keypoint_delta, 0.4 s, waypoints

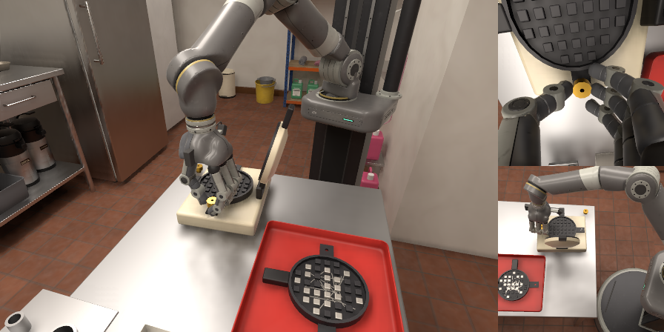R -90 411 543, 4 100 -2, 92 -5 -39, 24, tips 0 -23 176, 30 19 177, 0 24 179, -30 19 178. Base. Camera 497, 0 51 86, 100 0 0

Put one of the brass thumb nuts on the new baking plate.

R504499504523500503464501485t500505499i500499500m500493498r500499499 B500500500
